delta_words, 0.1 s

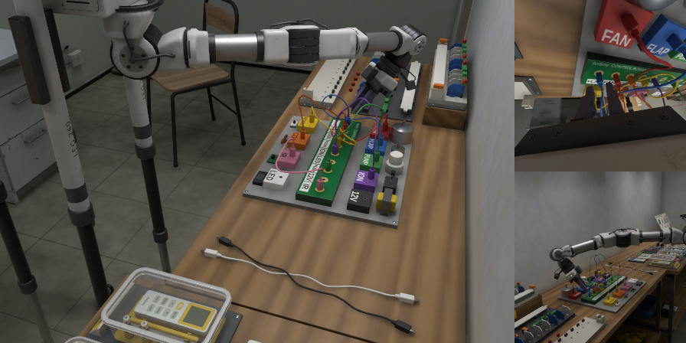R 277 593 1227, -57 81 -12, 18 -2 -98, 22. Base. Camera 677, 0 55 83, 100 0 0

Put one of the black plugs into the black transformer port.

R right 9 up 46 near 1 ccw 1 B500500500
